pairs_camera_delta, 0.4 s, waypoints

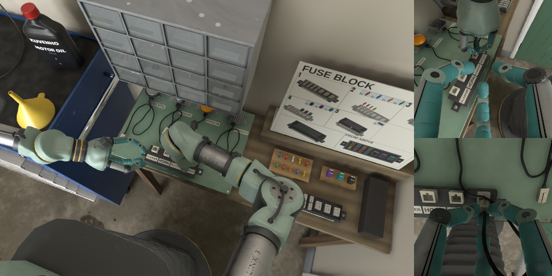R -57 77 915, 5 30 95, 69 68 -25, 4, tips 0 -12 146, 12 9 145, -3 2 144. L -198 60 812, 87 16 46, 28 61 -74, 30, tips 0 23 146, 19 -11 146, -20 -12 147. Base. Camera 1721, -1 -39 -92

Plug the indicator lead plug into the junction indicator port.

R: position x=+0 y=+3 z=+12 rotation rx=+0.4 ry=+0.1 rz=-0.3 grip=+5 thumb thumb_x=+0 thumb_y=+20 thumb_z=-12 index index_x=-23 index_y=-16 index_z=-16 middle middle_x=+20 middle_y=-12 middle_z=-17 | L: position x=-1 y=-1 z=+0 rotation rx=-0.1 ry=+0.0 rz=-0.1 grip=-1 thumb thumb_x=+0 thumb_y=+0 thumb_z=+0 index index_x=+1 index_y=+0 index_z=-1 middle middle_x=+0 middle_y=+0 middle_z=+0 | base forward=+0 left=+0 turn_left=+0.0
